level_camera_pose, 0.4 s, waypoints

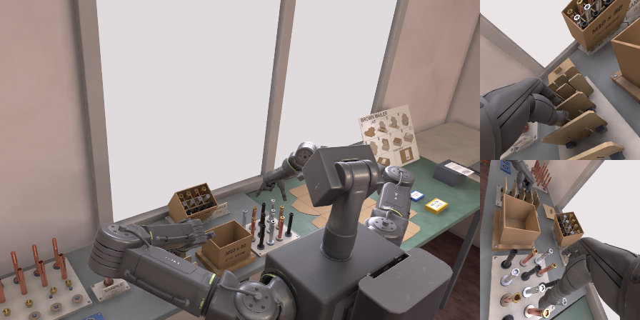R 167 780 1231, 0 100 0, -99 0 13, 60, tips 13 -11 103, 13 88 104, 5 37 62, -9 34 56, -18 33 50. L -142 885 1002, -6 100 6, 69 8 -72, 0, tips 13 -31 105, 14 -47 106, 5 -36 63, -9 -34 55, -18 -33 50. Base. Camera 952, 4 46 88, 100 -8 0
R542695558500600500401500513060t500500500i500500500m500500500r500500500l500500500 L465721500494600506569508428000t500500500i500500500m500500500r500500500l500500500 B500500500

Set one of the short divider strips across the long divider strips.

Ri500501500 L464717501494600506569508428001t501493498i501508498m500500497r500500497l500500498
